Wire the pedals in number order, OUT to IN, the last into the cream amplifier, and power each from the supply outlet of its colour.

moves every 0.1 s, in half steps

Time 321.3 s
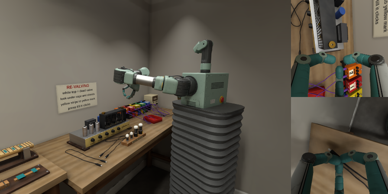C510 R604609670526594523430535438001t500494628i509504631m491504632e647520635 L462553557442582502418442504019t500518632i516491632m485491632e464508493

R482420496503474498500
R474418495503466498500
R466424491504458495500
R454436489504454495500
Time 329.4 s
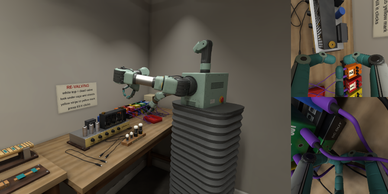C510 R507613666451582531569558456001t500494628i508504632m491504632e598543623 L462553557442582502418442504019t500518632i516491632m485491632e464507494

R489498506
R492498506
R494496502
hold
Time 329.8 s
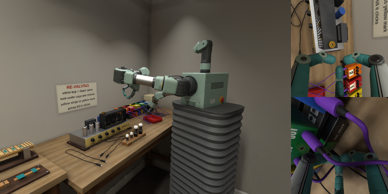C510 R505613667451582529570557457001t500495628i508505632m491504632e595544621 L463553557442582502418442504019t500518632i516491632m485491632e464507494

hold
hold
R498494501t500508495i483490485m518491484
R497492502t500510494i481489483m520490482
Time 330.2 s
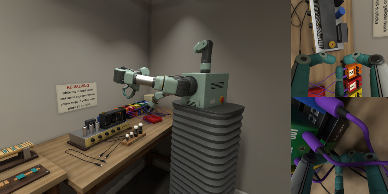C510 R505613667451582529570557457001t500495628i508505632m491504632e595544620 L463553557442582502418442504019t500518632i516491632m485491632e464507494

R492490506i480489482m520489481
R488488507t500510494
R480486513i480488481m521488480
R475486514
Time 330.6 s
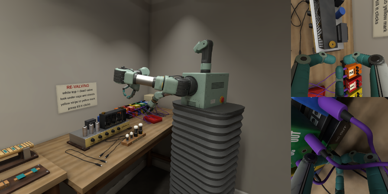C510 R504613669452583529571556457000t500497628i508507632m491506632e592544619 L463553557442582502418442504019t500518632i516491632m485491632e464507494

R477486512
hold
hold
R489492506502500503500t500508494i479485480
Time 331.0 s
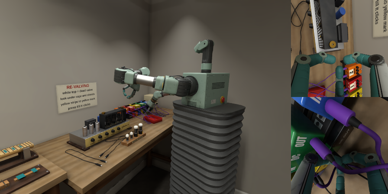C510 R503612669452583529571556457001t500498627i508508632m491508633e587545615 L463553557442582503418442504019t500518632i516491632m485491632e464508494

hold
hold
hold
R491494502
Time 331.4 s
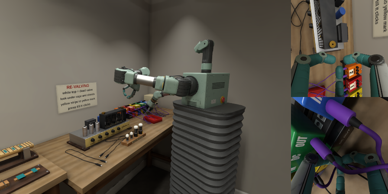C510 R502612669452583529571556457001t500499627i508509632m491508633e587545615 L463553557442582502418442504019t500518632i516491632m485491632e464508494

R494494499
R500496497
R504498495
R507498492m522485480
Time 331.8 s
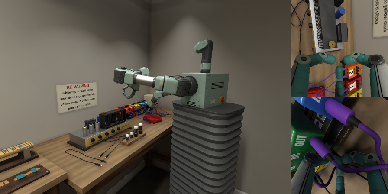C510 R503612669451582529571557457001t500498628i508508632m491507633e590545617 L463553557442582502418442504019t500518632i516491632m485491632e464508494

R508498491
R507498492e504494505
hold
hold
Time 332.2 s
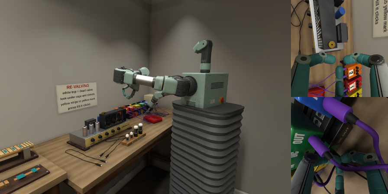C510 R503612669451582530570557458000t500496629i508506633m491505633e592543619 L462553557442582502418442504019t500518632i516491632m485491632e464507494

hold
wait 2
Rt500509494i481488482m520488481
Rt500501499i490493490m511494490
Rt500492503i501500497m499500497
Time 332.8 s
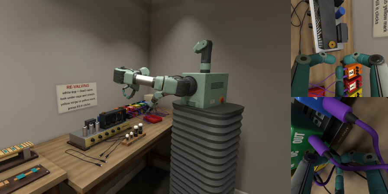C510 R503612669451582529570557458000t500495629i508505633m491505634e592543619 L463553557442582502418442504019t500518632i516491632m485491632e464507494

Rt500489503i506503499m495503499
Rt500488504i506504500m494504500
Rt500490504i506504501m494504501
Ri504502501m496503501
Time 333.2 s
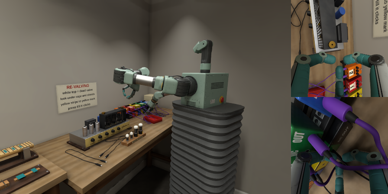C510 R503612668451582530570557458015t500484632i514508632m486508632e592543619 L463553557442582502418442504019t500518632i516491632m485491632e464507494

Ri503502501
R505498496i502501501
hold
R508498494t500498502
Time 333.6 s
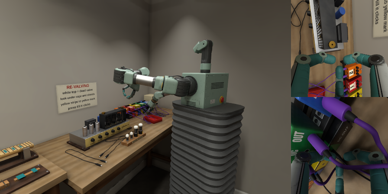C510 R503612668451582530570557458020t500483632i516509633m485509632e593543620 L463553557442582502418442504019t500518632i516491632m485491632e464507494

R511498492i500499500
R514496489t500497502i501500500m498501501
R514494489t500498500
R516488491t500500499
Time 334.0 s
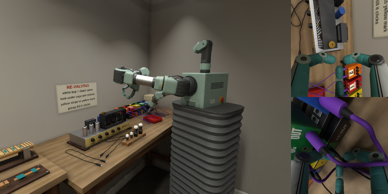C510 R504612667451582530570557458022t500480634i516509633m484509633e595542621 L462553557442582502418442504019t500518632i516491632m485491632e464507494

R519482488t500502498i500500499
R524470485t500502499i499500500m499500500
R530458480i499500500
R536444478
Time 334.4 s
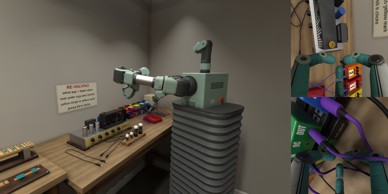C510 R507609666451582530570557458021t500482633i516509633m483510633e600539625 L462553557442582502418442504019t500518632i516491632m485491632e464507494

R538432477500502500500m500499500
R539426478500506500500m501499500
R537426482499512498500
R539434488498520497500
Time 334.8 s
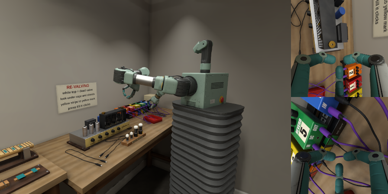C510 R513598663452582531569557456021t500482633i516509633m483509633e609530629 L463553557442582502418442504019t500518632i516491632m485491632e464507494

R542448496498530497500m501500500
R548464501496538495500 L502498499
R555476504496544495500
R561484504495548496500e507468502 Le500506503
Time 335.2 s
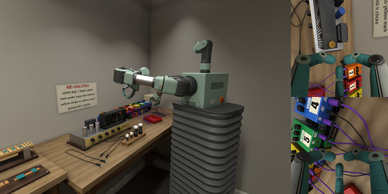C510 R520591663460583538560555442020t500482633i516509633m484509633e612523631 L462553557442582502418442504019t500518632i516491632m485491632e464507494

R566490505495550496500
R568494507495550496500
R569496506495550496500
R569498506495550496500
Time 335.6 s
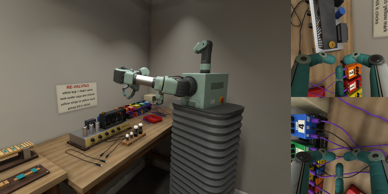C510 R531591664473585545543552426020t500482633i516509633m484509633e615519632 L462553557442582502418442504019t500518632i516491632m485491632e464507494

R569498508495550496500
R569496508493550498500
R569496508493550498500
R570496507493550498500
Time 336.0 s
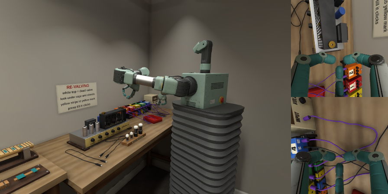C510 R543591666488587547521549415020t500482633i516509633m484509633e617516632 L462553557442582502418442504019t500518632i516491632m485491632e464507494

R570498507493550498500
R570498507494550499500
R572498509494550499500
R570496510494550499500
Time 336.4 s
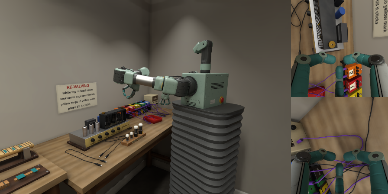C510 R554591667501589546497546411020t500482633i516509633m484509633e620513632 L462553557442582502418442504019t500518632i516491632m485491632e464507494

R569496508493550500500
R569496508494550502500
R569496508494548502500
R570496510494548502500
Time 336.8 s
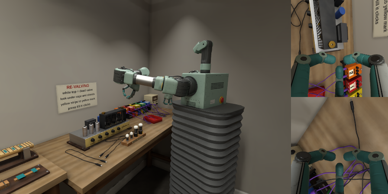C510 R566591669513590541472543414020t500482633i516509633m484509633e623511633 L462553557442582502418442504019t500518632i516491632m485491632e464507494

R572498509494550502500
R572498509494550502500
R569500508494550502500
R566502508495550504500e517496502
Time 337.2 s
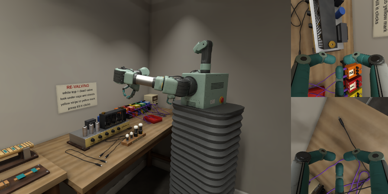C510 R577591670522592533448539424020t500482633i516509633m484509633e628510633 L463553557442582502418442504019t500518632i516491632m485491632e464507494

R563506508495550504500e514498502
R558512507495548504500
R549522506496544505500
R541530504498538504500e509534506
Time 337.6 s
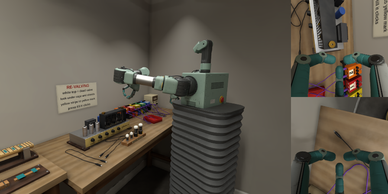C510 R587593672527593523429536440020t500482633i516509633m484509633e631509634 L463553557442582502418442504019t500518632i516491632m485491632e464507494

R530534503498530504500e505542506
R518532501498520501500e498540504
R512526499498512501500
R506518498
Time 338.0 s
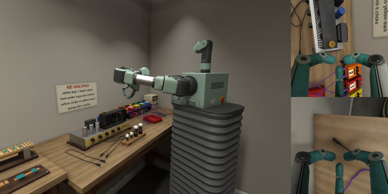C510 R590599672529594518420534450020t500482633i516509633m484509633e633515635 L463553557442582502418442504019t500518632i516491632m485491632e464507494

hold
hold
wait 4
R500498500 L500498497
hold
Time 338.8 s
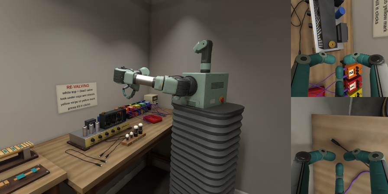C510 R591600672529594518420534451020t500482633i516509633m484509633e633516635 L463553557442582502418442504019t500518632i516491632m485491632e464507494

hold
hold
hold
R508508501
R519522506500502500500
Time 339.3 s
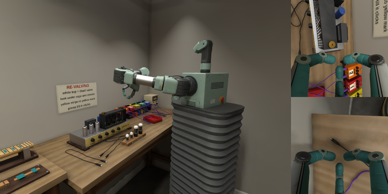C510 R591600673529594518420534451020t500482633i516509633m484509633e633516635 L462553557442582502418442504019t500518632i516491632m485491632e464507493

R534544515
R543562520500504500500
R539568518
R530566513
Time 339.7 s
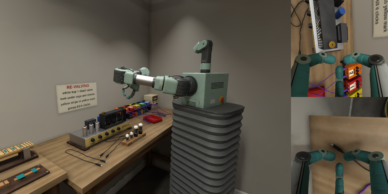C510 R596609676530594517419534452020t500482633i516509633m484509633e635522635 L462553557442582502418442504019t500518632i516491632m485491632e464507493

R516554505
R508542501
R503526498
R500516497
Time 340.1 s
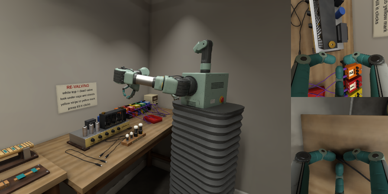C510 R598617677530594517419534452020t500482632i516509633m484509633e634528635 L462553557442582502418442504019t500518632i516491632m485491632e464507493

hold
R502508496500500500500
Rt500504501i496498500m505498500
hold
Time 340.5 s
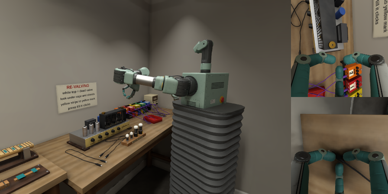C510 R598617677530594518419535453019t500482632i515508633m485508633e634528635 L462553557442582502418442504019t500518632i516491632m485491632e464507494

R502508496i496498500m504498500
Rt500503501i496498500m504497500
Rt500503501i496498500m504497500
Rt500498501i496498500m504497500
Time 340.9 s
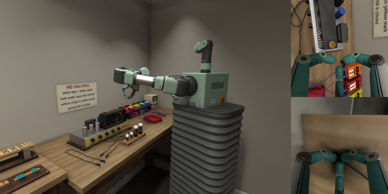C510 R598617677530594518419535453010t500484631i510506633m490505633e634528635 L462553557442582502418442504019t500518632i516491632m485491632e464508494

Ri495497500m500500499
Rt500500501i498499499m503499498
Rt500503500i496498496m505498496
hold
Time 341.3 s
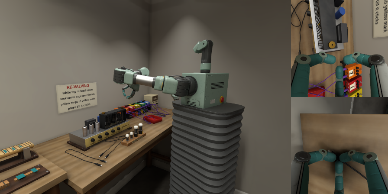C510 R598618677530594518419535453009t500483631i509504633m491504633e634528635 L462553557442582502418442504019t500518632i516491632m485491632e464507494

Ri495498496m506498496
Rt500503500i494498496m507497496
hold
Ri493497495m508497495
Rt500502501i492497494m509497494
hold
Rt500503500i491496493m510496493
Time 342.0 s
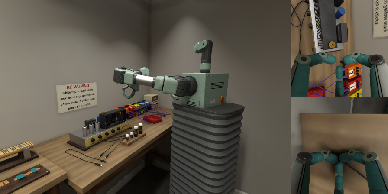C510 R598618677530594518419534453005t500488628i509503632m491503632e634528635 L462553557442582502418442504019t500518632i516491632m485491632e464507493

R502500496i490496492m511496492
R503492498t500503500i489496492m511495492
R505482496i489496491m512495491
R503474498t500502500i488495490m513495490 L503496498
R502468496t500502500i487495490
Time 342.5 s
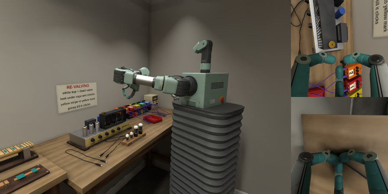C510 R598616677530594517419534453003t500490627i509503632m491503632e635527635 L462553557442582502418442504019t500518632i516491632m485491632e464507493

R500464497t500502500i486495489m514495489
R498454497499496498500
R495446496498492497500t500503500i485495488m515494488
R490434497496482495500t500503499i485494487m516494487
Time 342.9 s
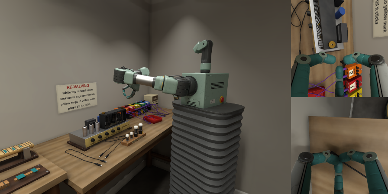C510 R598610677530594517420535451003t500491627i509502632m491502632e636523635 L463553557442582502418442504019t500518632i516491632m485491632e464507493

R486430495494474492500e489464498
R481428494492466489500e480462497
R477434492490458487500e473466498
R471438492489454486500
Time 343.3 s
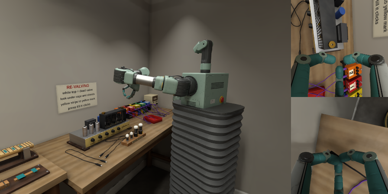C510 R595599676532593519432536437002t500491627i509502632m491502632e635517635 L462553557442582502418442504019t500518632i516491632m485491632e464507493

R466446491491454484500
R457458490492454483500
R452468489494454482500
R442480486494452482500
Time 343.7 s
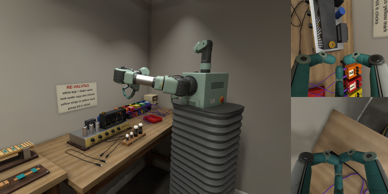C510 R588592675534591523454538420002t500491627i509502632m491502632e629513634 L462553557442582502418442504019t500518632i516491632m485491632e464507493

R436488485497452482500
R431494484497452482500
R428496484500452483500
R428498484501452482500
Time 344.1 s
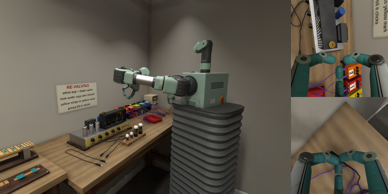C510 R577590673536588531481540410002t500491627i509502632m491502632e619514633 L462553557442582502418442504019t500518632i516491632m485491632e464507493

R430498483502454483500
R430498483504454482500
R430498483504452482500
R430498483505452484500
